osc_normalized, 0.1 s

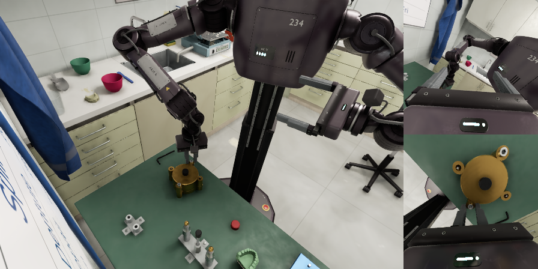R 304 -202 956, 0 0 -100, 57 -82 0, 21. L 341 78 1339, -29 -95 -7, -87 23 43, 110. Camera 860 35 1631, -70 -25 -67, -37 93 4

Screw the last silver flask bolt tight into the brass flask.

[0.000, 0.000, 0.000, -0.003, -0.005, 0.010, 0.99, 0.002, -0.002, 0.000, 0.000, 0.000, 0.000, -1.00]
